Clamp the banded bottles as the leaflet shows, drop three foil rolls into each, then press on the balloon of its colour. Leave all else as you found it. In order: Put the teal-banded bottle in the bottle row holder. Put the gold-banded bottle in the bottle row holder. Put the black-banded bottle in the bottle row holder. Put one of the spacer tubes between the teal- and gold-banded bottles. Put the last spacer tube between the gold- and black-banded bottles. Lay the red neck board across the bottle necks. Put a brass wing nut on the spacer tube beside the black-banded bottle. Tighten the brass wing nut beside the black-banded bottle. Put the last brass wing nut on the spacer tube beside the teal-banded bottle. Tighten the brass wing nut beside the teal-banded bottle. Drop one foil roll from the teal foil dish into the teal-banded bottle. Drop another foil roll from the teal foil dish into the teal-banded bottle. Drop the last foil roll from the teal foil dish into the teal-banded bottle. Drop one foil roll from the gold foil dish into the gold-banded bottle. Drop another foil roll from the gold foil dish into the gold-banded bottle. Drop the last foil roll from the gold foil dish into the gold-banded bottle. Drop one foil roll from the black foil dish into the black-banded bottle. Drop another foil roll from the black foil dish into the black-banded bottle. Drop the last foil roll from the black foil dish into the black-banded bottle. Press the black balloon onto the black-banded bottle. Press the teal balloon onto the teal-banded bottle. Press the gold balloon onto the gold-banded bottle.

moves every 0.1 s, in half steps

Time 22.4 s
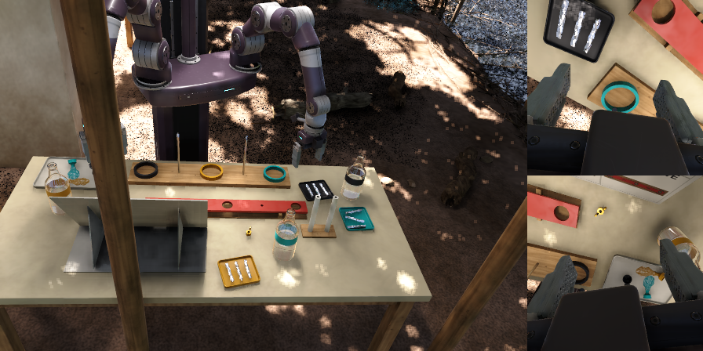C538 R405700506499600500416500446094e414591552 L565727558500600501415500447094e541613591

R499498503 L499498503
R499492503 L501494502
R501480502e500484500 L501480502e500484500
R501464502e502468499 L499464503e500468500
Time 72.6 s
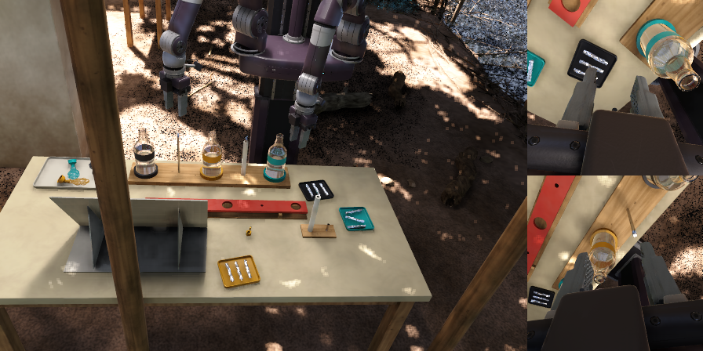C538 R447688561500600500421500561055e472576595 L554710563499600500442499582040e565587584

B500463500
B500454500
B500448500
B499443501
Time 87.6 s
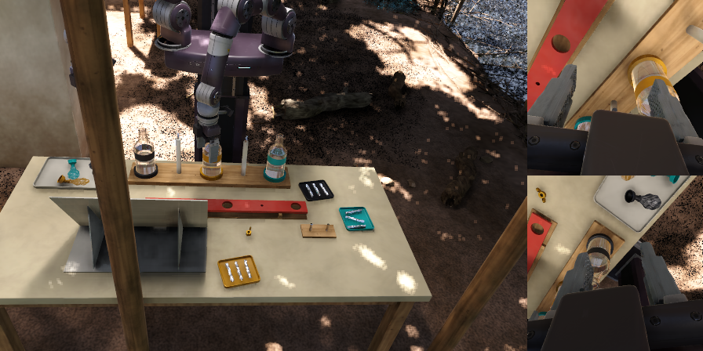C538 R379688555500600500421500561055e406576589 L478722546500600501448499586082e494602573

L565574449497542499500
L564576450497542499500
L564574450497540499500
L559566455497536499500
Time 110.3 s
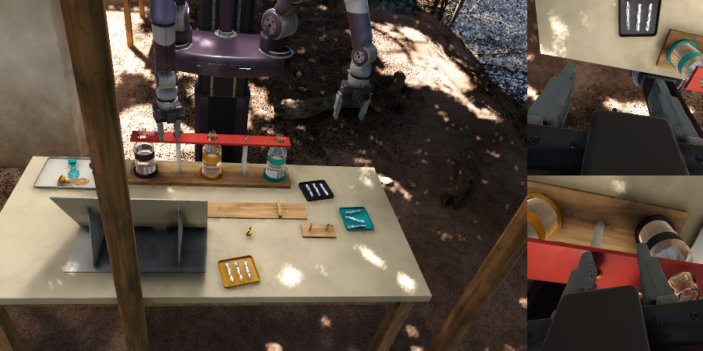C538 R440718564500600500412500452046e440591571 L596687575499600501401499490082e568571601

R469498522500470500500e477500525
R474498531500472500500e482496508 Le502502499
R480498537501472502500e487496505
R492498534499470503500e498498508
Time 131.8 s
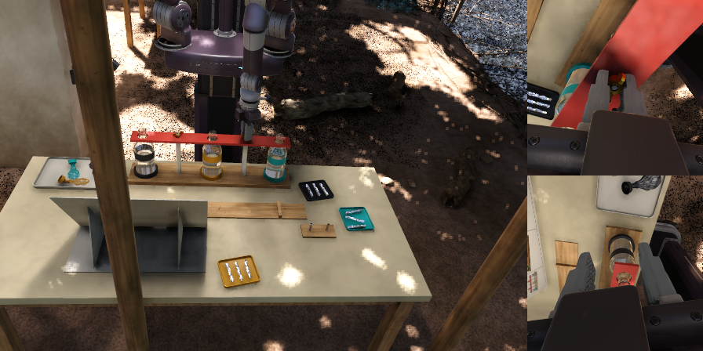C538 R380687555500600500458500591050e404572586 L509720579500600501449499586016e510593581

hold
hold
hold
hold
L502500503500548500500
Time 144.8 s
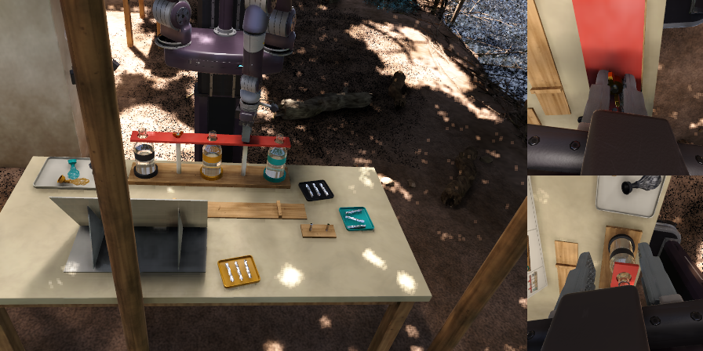C538 R380687555500600500458500591050e405573587 L509722579500600500520500598016e511594582

L502498503500552500500
Re501500502 L502498503500552500500e497500499
L502498503500554500500
L502498503500556500500
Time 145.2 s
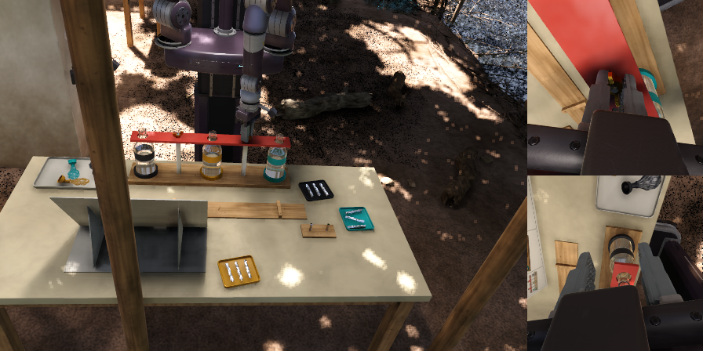C538 R380687555500600500458500591050e405573587 L509722579500600501555500583016e511594582

Re501500502 L502498503500556500500e497498495
L502498503500552500500
L500498504500542500500
L500498504500530500500
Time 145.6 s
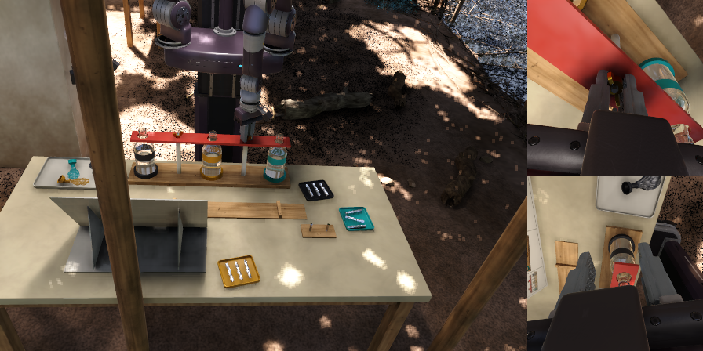C538 R380687555500600500458500591050e405573587 L509722579500600501579500561016e510594582

L502498503500490500500
hold
hold
hold
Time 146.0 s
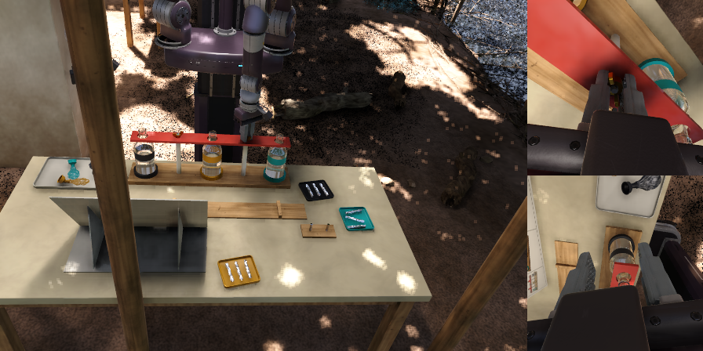C538 R380687555500600500458500591050e405573587 L509722579500600501577500563016e510594582

hold
L503498501500498500534
hold
hold
hold
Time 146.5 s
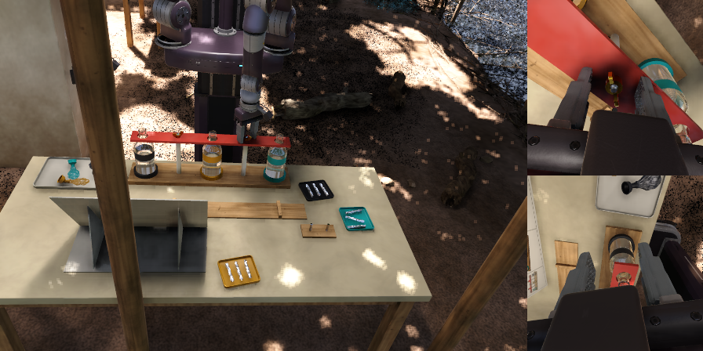C538 R380687555500600500458500591050e405573587 L509722579500600501577499564050e511594582

L501500502
hold
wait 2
L502472503
L502444503500502500500
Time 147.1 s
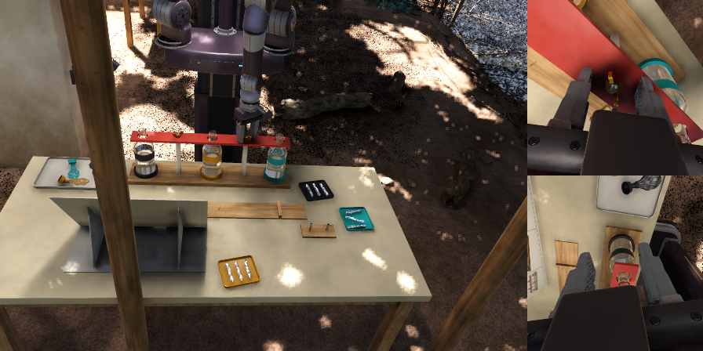C538 R380687555500600500458500591050e405573587 L509720579500600501577499564050e511592583

Re501500502 L502434503e507438521
Re502502503 L502442503e505444513
L501464502
hold
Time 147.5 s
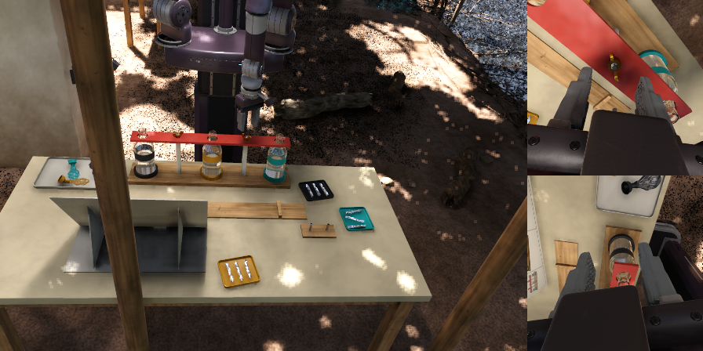C538 R380687555500600500458500591050e405573587 L509708579500600500577500563050e512581586

L503498501
hold
hold
B503505500
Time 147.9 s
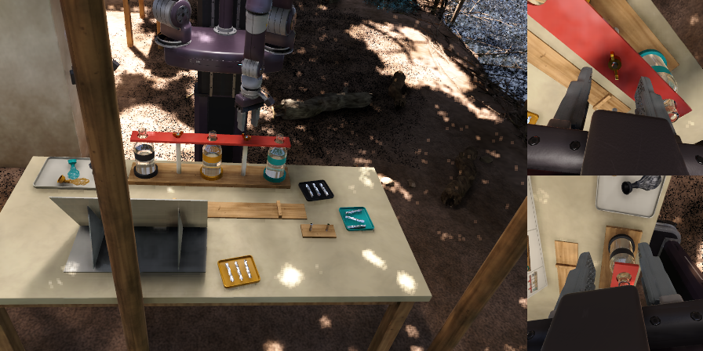C538 R380687555500600500458500591050e405573587 L509708579500600501577499563050e512581586

B509513500
L505500501 B516522500
B522530500
B527539500
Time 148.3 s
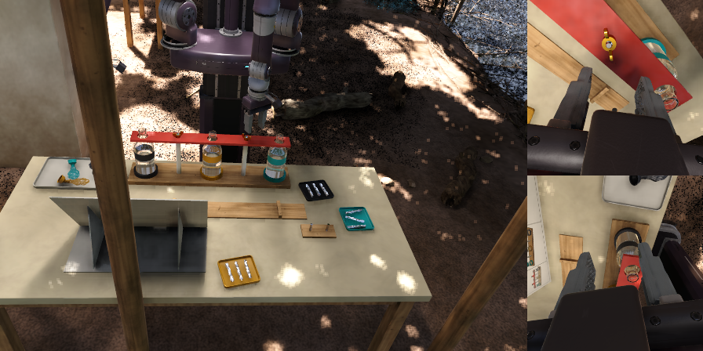C538 R389687550500600500458500591050e415573582 L518708574501600500577499563050e521581581

B531545500
B534550500
B537553501
B539555501
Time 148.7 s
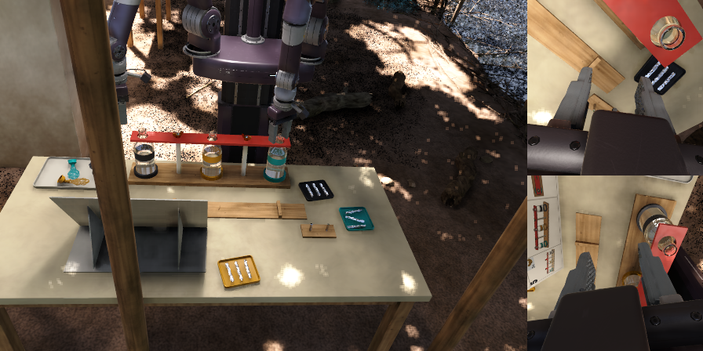C538 R411687538500600500457500591050e437573570 L540708561500600501577499563050e543581569

B539556500
B538554500
B536551500
B532546500
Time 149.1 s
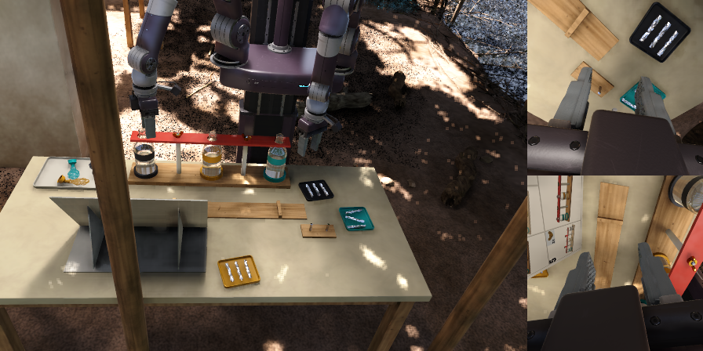C538 R436687523500600500457500590050e461573556 L565708547500600501577499563050e567581555

B528541500
B523533500
B517525500
B511516500
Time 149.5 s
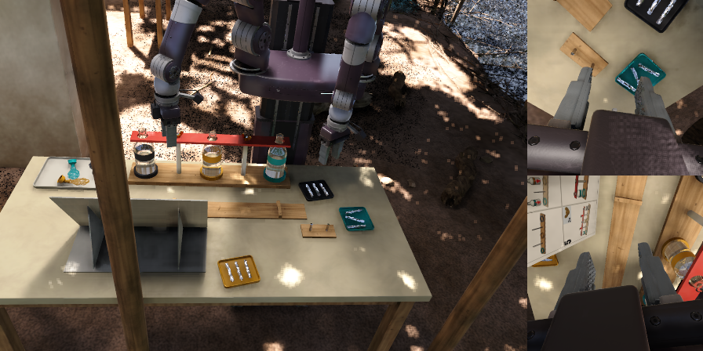C538 R452687515500600500457500591050e476573547 L581708539500600501577499563050e583581546

hold
hold
hold
hold
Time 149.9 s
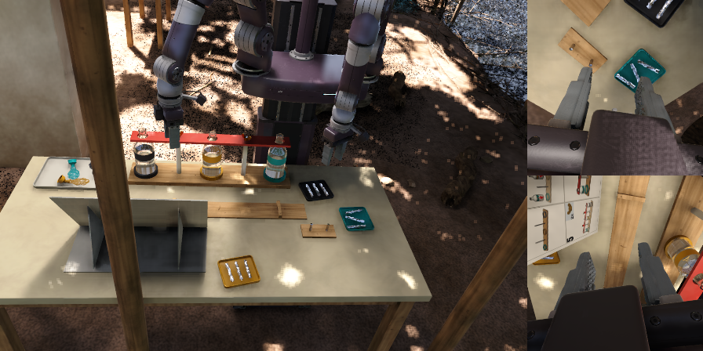C538 R453687514500600500457500591050e478573546 L582708538500600501577499563050e585581545

hold
hold
hold
hold
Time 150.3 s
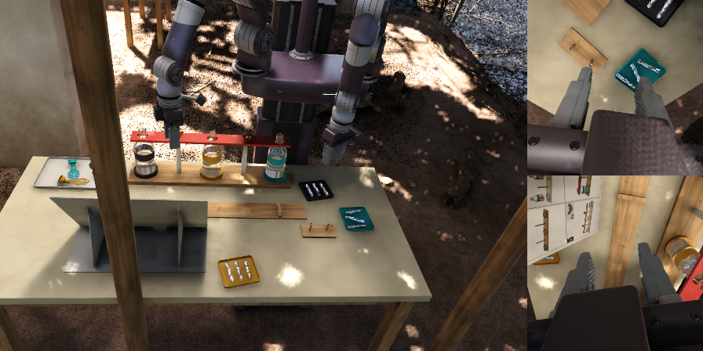C538 R453687514500600500457500590050e478573546 L582708538500600501577499563050e585581545

hold
hold
hold
L521524497500490500500e511522475
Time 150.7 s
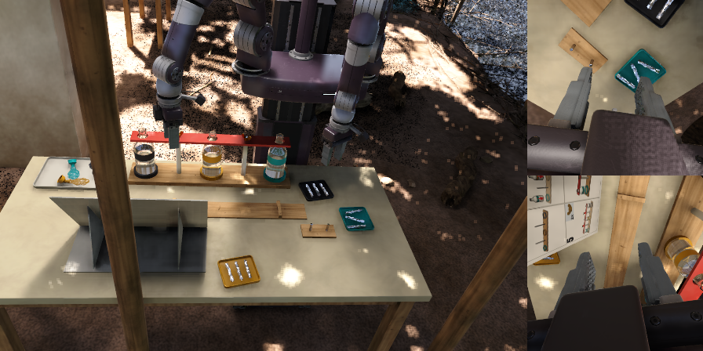C538 R453687514500600500457500591050e478573546 L582708538500600501577499563050e585581545

L542548492500478500500e521546449
L559568490500470500500e538566437
L564576487498466501500
L568580486497464499500
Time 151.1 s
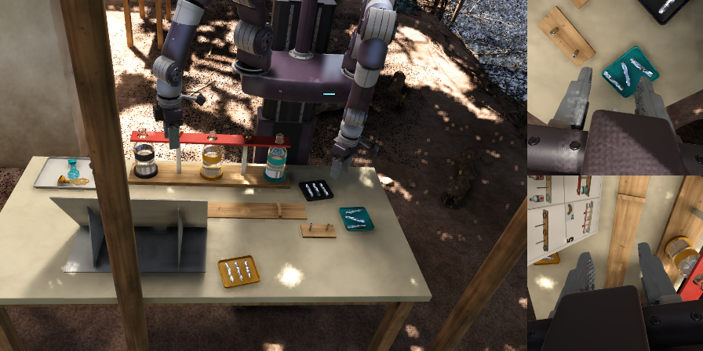C538 R453687514500600500457500591050e478573546 L592722535500600502564499577050e593594534

L568580486497464499500
L567580489497466499500
L566578487499466498500
L560570489499468498500
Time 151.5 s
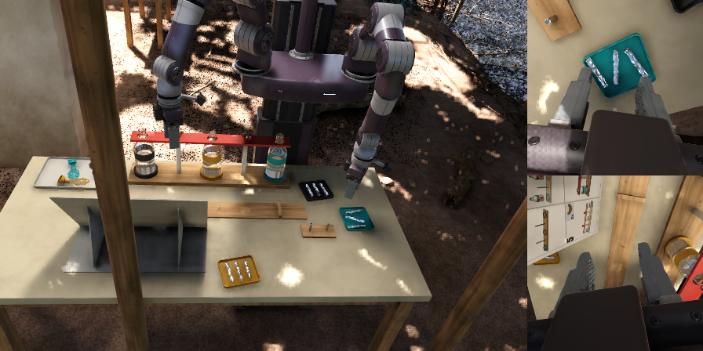C538 R453687514500600500457500591050e478573546 L606739532499600501542499591050e607611527

L551560489497472499500
L531536494497482499500
hold
hold
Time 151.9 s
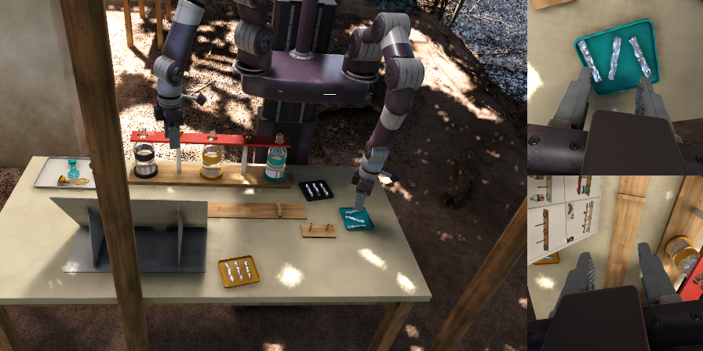C538 R453687514500600500457500591050e478573546 L613747531499600501529500596050e614620527

L501498502499500498500
hold
hold
L497530502500496500466
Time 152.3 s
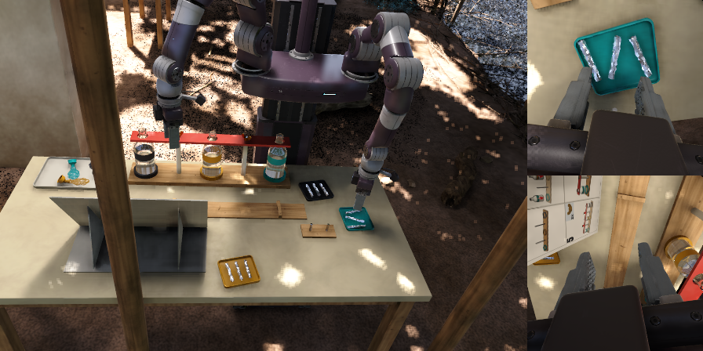C538 R453687514500600500457500591050e478573546 L613747531500600500529500596050e614620527

L491560505500494500500
L491574505500494500500
L493570504
L497556502
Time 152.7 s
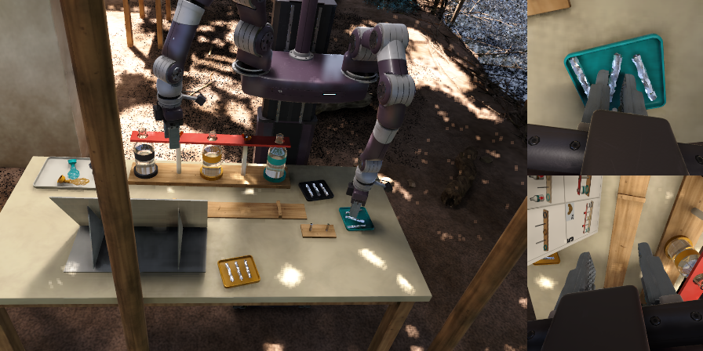C538 R453687514500600500457500590050e478573546 L611762531500600501526499597016e612634526

L499538503
L501518502
hold
hold
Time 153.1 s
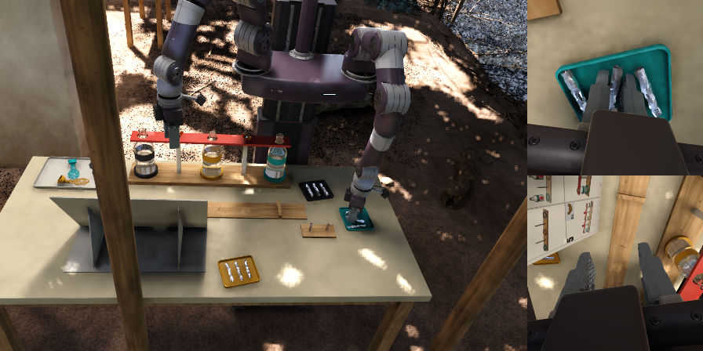C538 R453687514500600500457500591050e478573546 L611767531500600501526499597016e612640527

hold
L501498502500500500493
hold
hold
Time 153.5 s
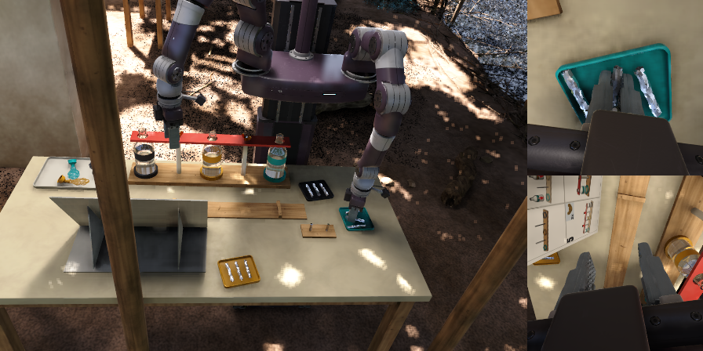C538 R453687514500600500457500591050e478573546 L611767531500600501526499597011e612639527

hold
L501498502500500500497
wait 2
L501470502495502499500
L497438502490506499500
L481420511485512502500
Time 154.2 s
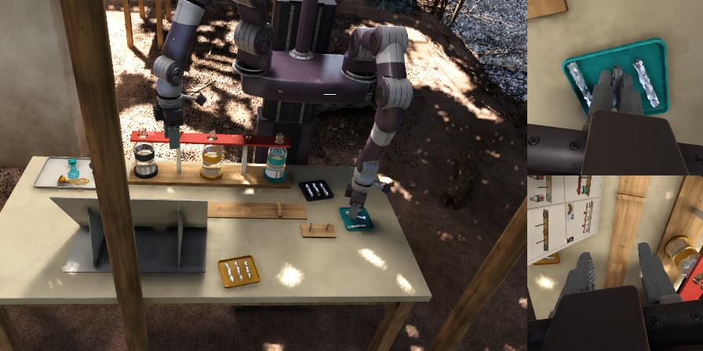C538 R453687514500600500457500590050e478573546 L611760531501600497528503596010e612633527

L464416521478518506500
L444416523476518514500
L429422520478516522500
L418428517482514529500
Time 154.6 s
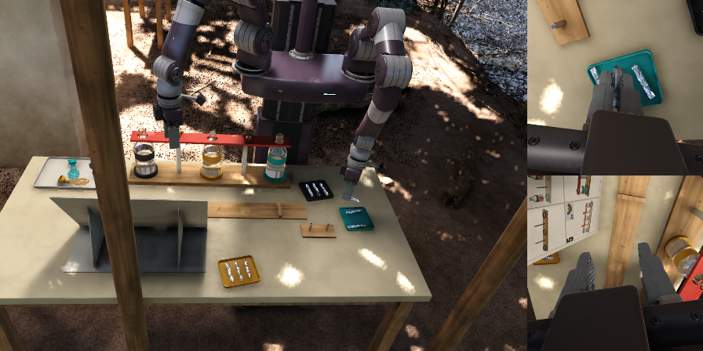C538 R453687514500600500457500591050e478573546 L600743535491598481538521590010e607619530

L412432516488512535500
L408432516491510540500
L405434520495508544500
L402436522500506548500
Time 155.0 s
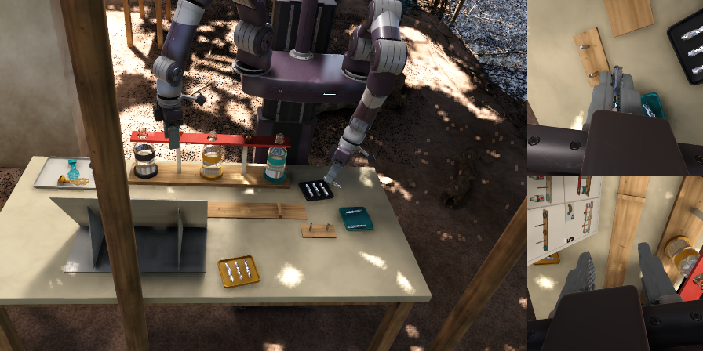C538 R453687514500600500457500590050e478573546 L581729538465591476536537586010e601610531

L402436526504504551500
L401436531507504553500
L403440537513506555500
L406442542518506556500
